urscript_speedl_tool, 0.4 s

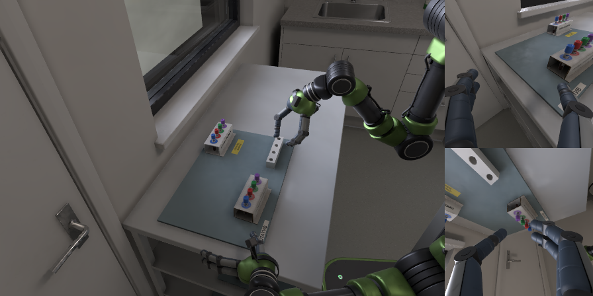R 163 588 726, -44 83 -34, 62 1 -79, 39, tips 0 -29 145, 12 27 147, -12 28 146. L -15 698 420, -52 40 76, 85 16 50, 126, tips 0 75 145, 12 -74 147, -12 -74 147. Base. Camera 778, -3 65 76, 100 5 0

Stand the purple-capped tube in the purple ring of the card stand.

halt
